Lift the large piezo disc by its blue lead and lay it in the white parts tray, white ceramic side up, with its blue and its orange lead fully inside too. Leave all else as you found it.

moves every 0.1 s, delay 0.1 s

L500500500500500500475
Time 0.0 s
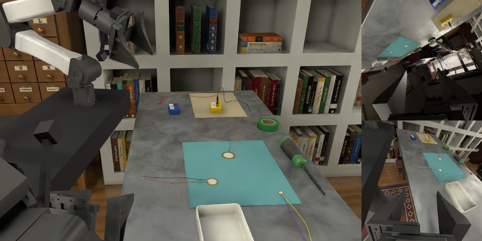C525 R472577345534550579594479472075 L477550453584548473542475587075

L507504498500499501500
L519509494499497503500
L539508487496494504500
L561502478490490505500
L569501471480482508500
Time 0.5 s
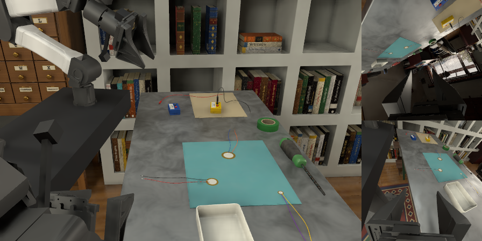C525 R472577345534550579594479472075 L479552452583550474542476587050

L567500466469473512500
L560498463461463514500
L550503462457455520500
L543513463457450524500
L539520464458447527500
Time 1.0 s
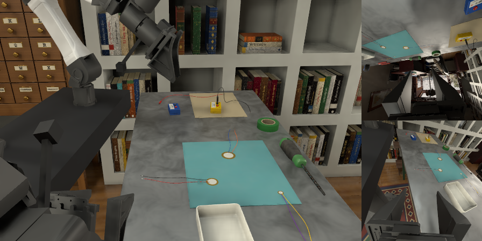C525 R472577345534550579594479472075 L499560441573565481517510598050

L543525462458444525500
L550530460458441522500
L552537463462440521500
L549543468467440520500
L546541474473444518500
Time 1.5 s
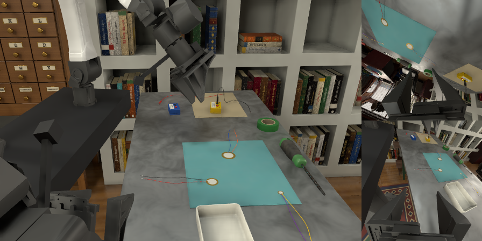C525 R472577345534550579594479472075 L511572430560579489460541582050

L542535479478449514500
L536526484483458510500
L528519489487466507500
L520513494492475505500
L512508497
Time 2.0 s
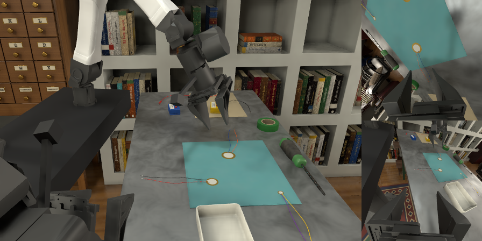C525 R472577345534550579594479472075 L525585423548588497420545539050

hold
L504502499499494501500
hold
hold
L503504500500498503500
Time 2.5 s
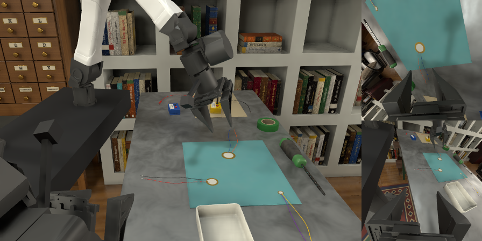C525 R472577345534550579594479472075 L527587423546589499415545526050

L503508502501498507500
L504510503501498511500
L505512502501497514500
L504512501501497516500
L502513501501496517500
L500513501501496518500
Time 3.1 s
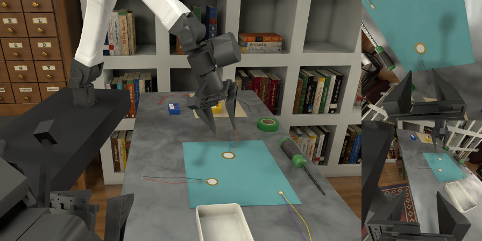C525 R472577345534550579594479472075 L530589423540592500411538526050

L498514500501495518500
L497514501501495518500
L496514501501495518500
L496514501501495517500
L496513501501495517500
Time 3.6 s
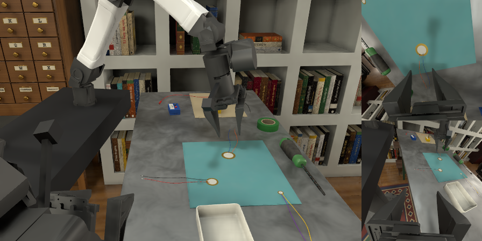C525 R472577345534550579594479472075 L532591422525597503406524524050

L496513501501496516500
L496512502501496516500
L496511502501496515500
L496511502501495515500
L495510501501496514500
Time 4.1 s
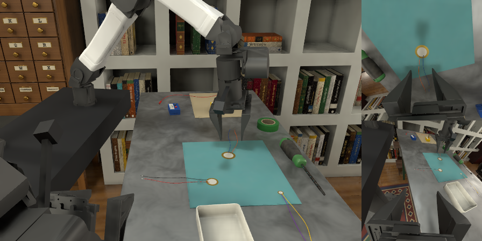C525 R472577345534550579594479472075 L533594421513599505403512522050

L495509501501496512500
L494508501501497510500
hold
hold
hold
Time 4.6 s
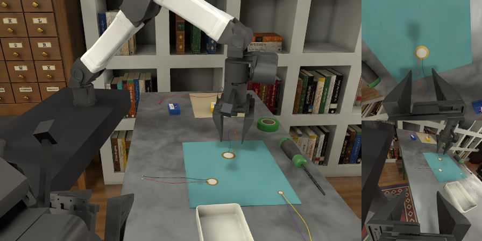C525 R472577345534550579594479472075 L533596421502600506402501520050

L499504500499497503460
L500499499498498500500
L501494498497499497500
L501493498496499496500
L500494499
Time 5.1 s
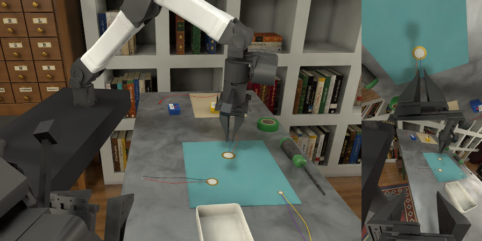C525 R472577345534550579594479472075 L532595421500600507402499520010

hold
L505488497
hold
hold
hold
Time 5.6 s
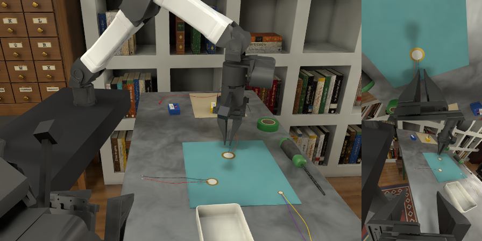C525 R472577345534550579594479472075 L531597421501600506402499520010

hold
L508497498
L512504497
L513505497
L512505497
L511505497498499498500
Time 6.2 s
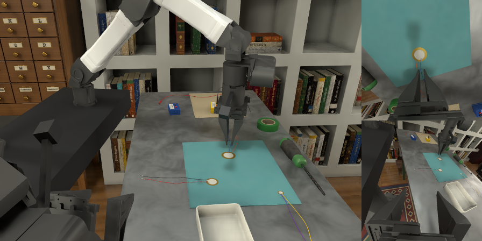C525 R472577345534550579594479472075 L532597421502600505402501520010

hold
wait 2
L506507498
L505508498499499500500
L505510498
L504511499499499501500
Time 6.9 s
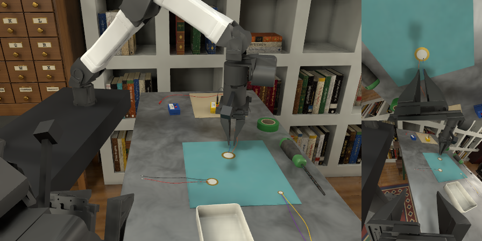C525 R472577345534550579594479472075 L533597421504600505402503520010

L504512499
L503513499499499502500
L502513500500499502500
L501514501500499502500
L501512501500499502500
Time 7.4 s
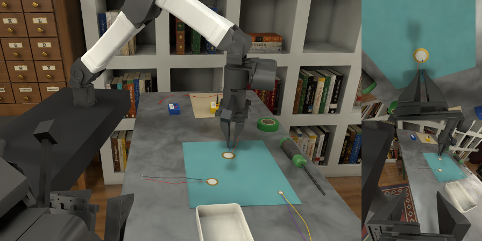C525 R472577345534550579594479472075 L533600421502600505402501520010

hold
hold
L500509502500499501497
L499507503
L500506503500500501497
hold
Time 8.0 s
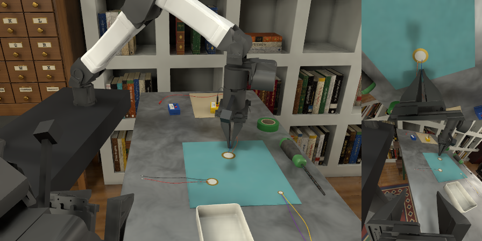C525 R472577345534550579594479472075 L532600421501600506402500520000

hold
hold
hold
L501506502
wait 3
L503486501502499498500
L505466500504500495500
L505449500509505493500
L505434501514511490500
L504421499519518488500
L500416499521523487500
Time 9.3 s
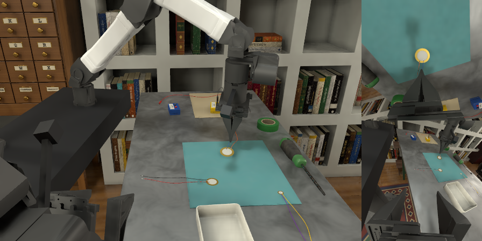C525 R472577345534550579594479472075 L533593421504599512403501523000

L495422502523524488500
L492433507522522491500
L491447511520518494500
L494459513517514496500
L496469512
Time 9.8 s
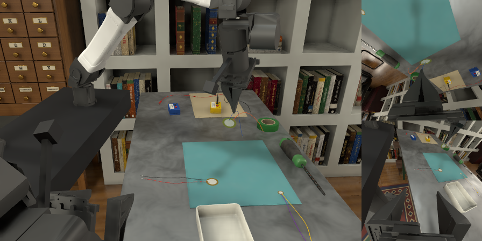C525 R472577345534550579594479472075 L533572418521594528411506546000

hold
hold
hold
L501486502502503497500
hold
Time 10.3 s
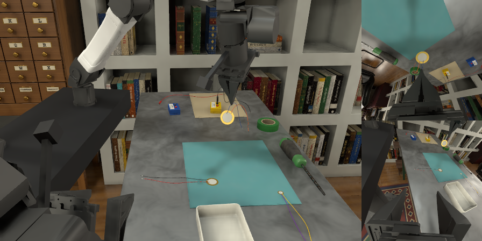C525 R472577345534550579594479472075 L532569421522591535414501550000

L502486501
hold
hold
L499483493503506494500
L497479485506511491500
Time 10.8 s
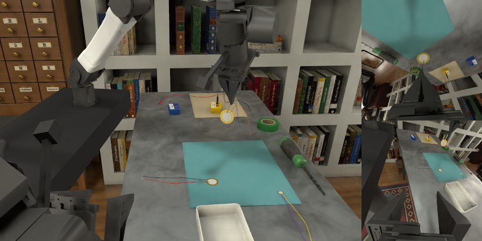C525 R472577345534550579594479472075 L532569421522591535414501551000

L494470472511519486500
L492461459514527482500
L490455451517533479500
L492454447518536478500
L494459449516538480500
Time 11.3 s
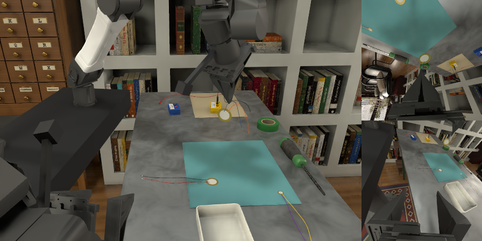C525 R472577345534550579594479472075 L529564411538585537426503567000

L496466451513539482500
L495473450508540486500
L495478447504541489500
L495480443500542490500
L495481440498543490500
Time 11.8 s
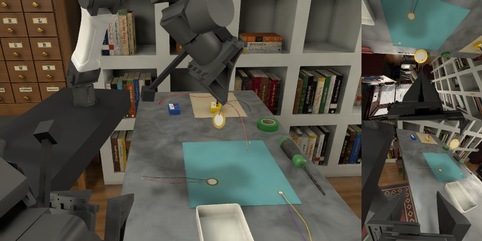C525 R472577345534550579594479472075 L523556390565572522466501594000

L492482437497545491500
L490483433497546492500
L492488427497547492500
L494493423497547493500
L493495426498546493500
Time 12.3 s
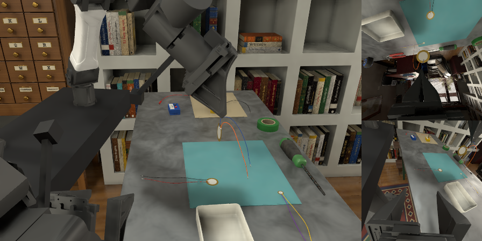C525 R472577345534550579594479472075 L520555372573569493507502600000

L491499430499545494500
L491502435500541494500
L490501442500537495500
L491499452500530496500
L492498461499524496500
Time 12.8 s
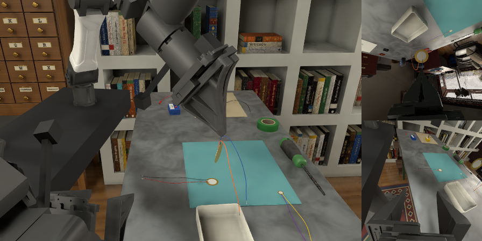C525 R472577345534550579594479472075 L517554351565564459552502585000

L495498472499517497500
hold
hold
hold
hold
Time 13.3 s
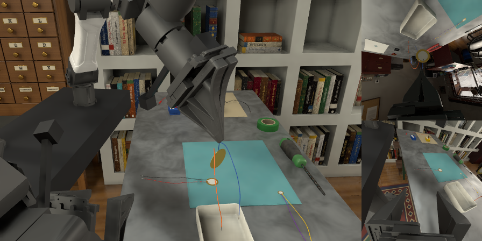C525 R472577345534550579594479472075 L515553345559563449564501576000

L500503490
hold
hold
hold
hold
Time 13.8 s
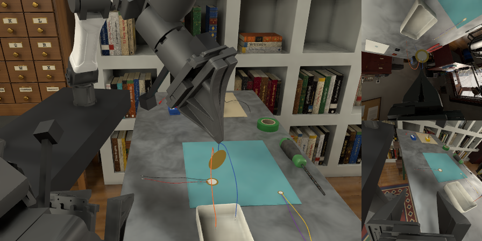C525 R472577345534550579594479472075 L515553345559563449565501576000

hold
hold
hold
hold
hold
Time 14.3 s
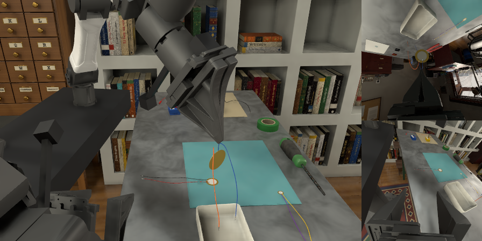C525 R472577345534550579594479472075 L515553345559563449565501576000

hold
hold
hold
L501502500497502500500
L501506509496501501500
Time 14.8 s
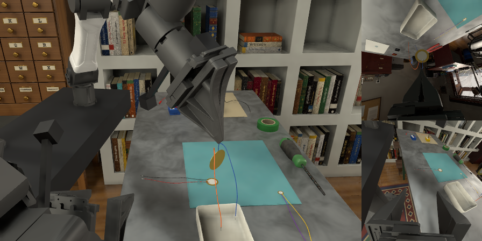C525 R472577345534550579594479472075 L515553345559563449565501576000

L501531512499501503500
L497555513502501506500
L499556509501500505500
L501550502499500503500
L502545499498500502500
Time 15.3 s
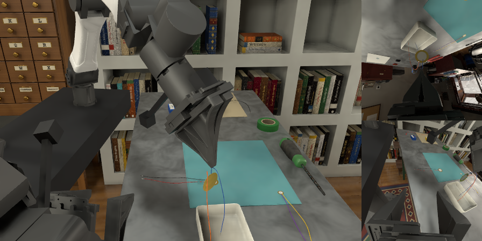C525 R472577345534550579594479472075 L514568350555568452565501576000

L504546500500501503500
L505550503501501504500
L506552506503501506500
L506548506504500506500
L505540504505501507500
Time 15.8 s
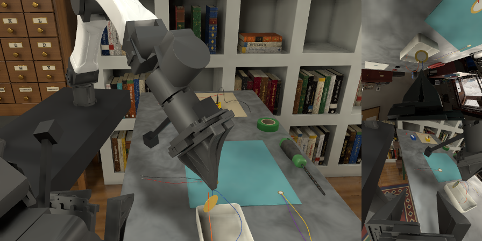C525 R472577345534550579594479472075 L515579350553569451565503576000

L505532498505500507500
L506525492504500507500
L508516488503500506500
L507514490503500506500
L505515493504500507500
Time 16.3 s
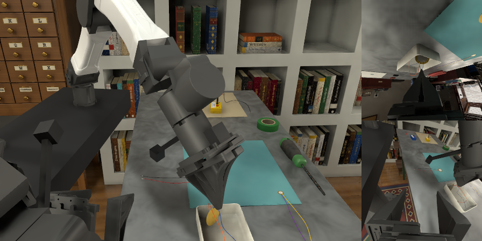C525 R472577345534550579594479472075 L518587348550574454565503576000

L504518496
L503520499505499507500
L502521501505499508500
L501521502506499508500
L501521501
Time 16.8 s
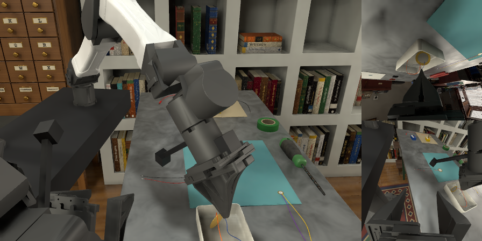C525 R472577345534550579594479472075 L520588345547576455566503575000

L501520502505499507500
L500521503505499507500
L500521503505499507500
L500521503505499507500
L500521503
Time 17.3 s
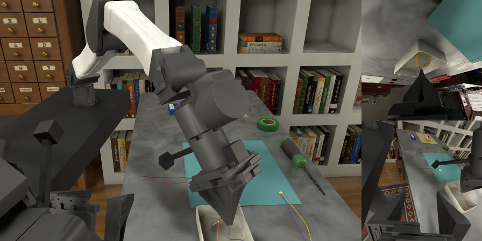C525 R472577345534550579594479472075 L521591343545579458566503575000

L499520504504499507500
L499519504504499507500
L498518503
hold
hold
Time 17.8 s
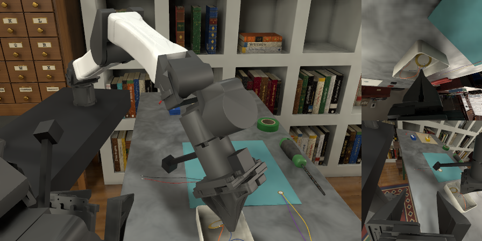C525 R472577345534550579594479472075 L522594342542581460566504575000

L497514505
hold
hold
hold
hold
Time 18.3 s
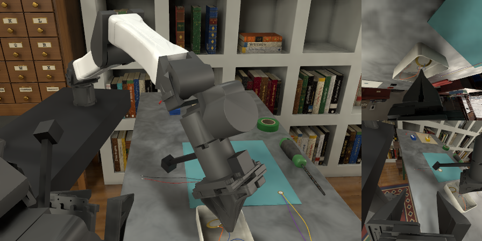C525 R472577345534550579594479472075 L522594343541582461566503575000

hold
hold
hold
hold
hold
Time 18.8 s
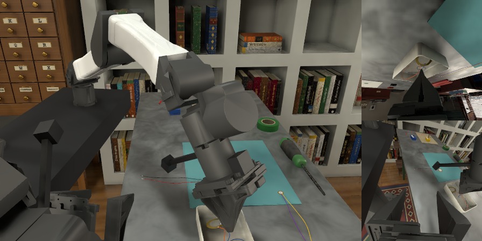C525 R472577345534550579594479472075 L522594343541582461566503575000

L499511502501499503511
hold
hold
hold
hold
hold
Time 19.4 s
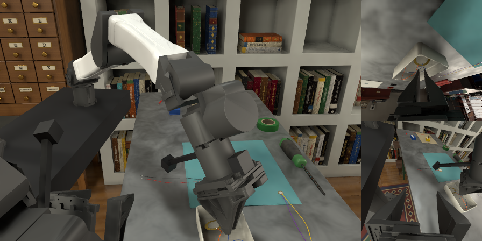C525 R472577345534550579594479472075 L522594343541583461566503575011

hold
L501495501499499502500
L503469500497499500500
L502467501
L501479503500499501500
L500490504501499502500
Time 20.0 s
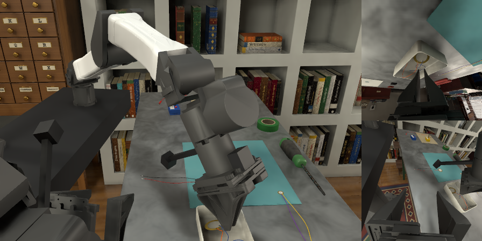C525 R472577345534550579594479472075 L522592343540583461566503575011

L500494504
hold
hold
hold
hold
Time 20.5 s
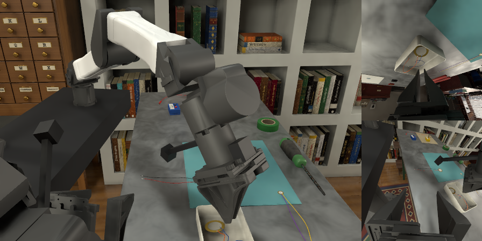C525 R472577345534550579594479472075 L521589344540583461566503575011

hold
hold
hold
L501505502
hold
hold
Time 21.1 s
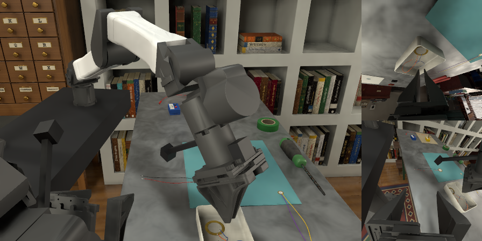C525 R472577345534550579594479472075 L521589344540583461566503575011

hold
hold
hold
hold
L500486501498499498540
L498467501495499495540
